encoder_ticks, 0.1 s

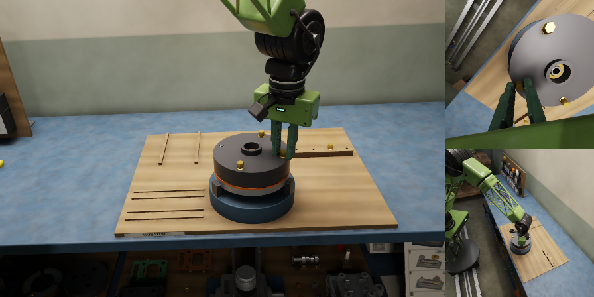R joints 13 34 100 0 46 164, 821 -181 127, 0 0 -100, -5 100 0, 19. Torso joints 577. Base. Camera 218 -441 538, 71 48 -51, 54 -84 -4
2200,2431,3191,2048,2572,3914,19,577,0,0,2048

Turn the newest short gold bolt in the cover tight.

2200,2431,3191,2047,2572,3918,26,577,0,0,2048
